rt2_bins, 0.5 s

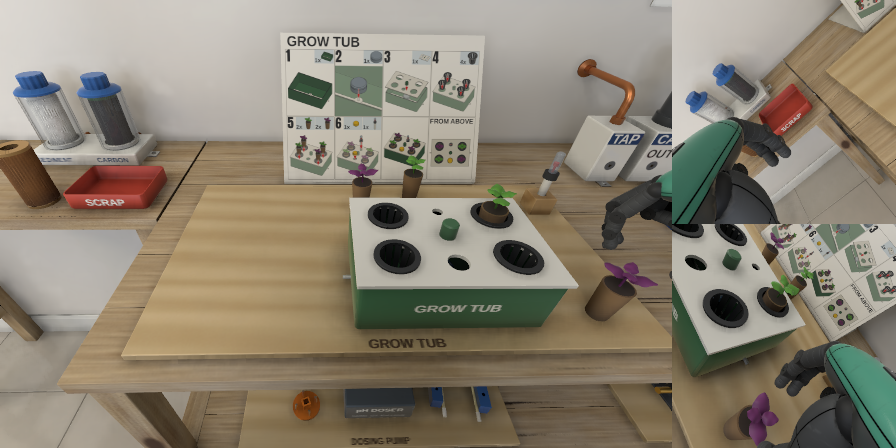R 413 -403 126, 1 0 -100, 88 47 1, 52, tips 15 13 125, 24 80 126, 7 80 125, -10 40 66, -22 39 59. L 458 381 232, 0 1 -100, -99 17 0, 68, tips 15 -5 124, 24 -88 126, 6 -88 125, -10 -40 66, -22 -39 59. Base. Head -6 29. Camera 173 -9 390, 77 -9 -63, -10 -100 2

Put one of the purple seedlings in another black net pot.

0 126 130 95 128 128 128 127 128 131 128 128 125 128 128 126 128 128 128 128 128 128 128 128 128 128 128 128 128 75 128 128 128 128 128 128 128 128 128 128 128 128 128 128 128 128 128 128 128 128
